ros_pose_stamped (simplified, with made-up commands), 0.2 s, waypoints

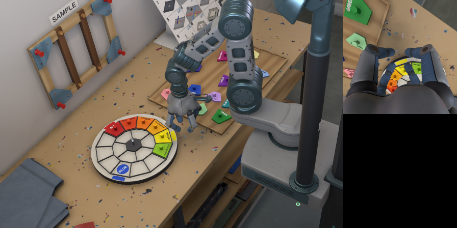R 424 117 85, 0 0 -100, 34 94 0, 42, tips 0 -31 157, 30 0 157, 0 30 157, -30 0 157. Base. Camera -376 1017 1388, 48 -50 -72, -80 -58 -13
pose: {position: {x: 0.4241, y: 0.1171, z: 0.0852}, orientation: {x: 0.175, y: 0.985, z: 0.001, w: 0.002}}
gripper: {position: 0.0418}
thumb: {thumb_x: 0.0000, thumb_y: -0.0306, thumb_z: 0.1571}
index: {index_x: 0.0303, index_y: 0.0000, index_z: 0.1571}
middle: {middle_x: 0.0000, middle_y: 0.0302, middle_z: 0.1570}
ring: {ring_x: -0.0303, ring_y: 0.0000, ring_z: 0.1570}
base: {forward: 0.0000, left: 0.0000, turn_left: 0.000}

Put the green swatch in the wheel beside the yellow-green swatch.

pose: {position: {x: 0.4191, y: 0.1046, z: 0.0849}, orientation: {x: 0.175, y: 0.985, z: -0.001, w: 0.000}}
gripper: {position: 0.0421}
thumb: {thumb_x: 0.0000, thumb_y: -0.0313, thumb_z: 0.1569}
index: {index_x: 0.0312, index_y: 0.0000, index_z: 0.1570}
middle: {middle_x: 0.0000, middle_y: 0.0309, middle_z: 0.1569}
ring: {ring_x: -0.0311, ring_y: 0.0000, ring_z: 0.1569}
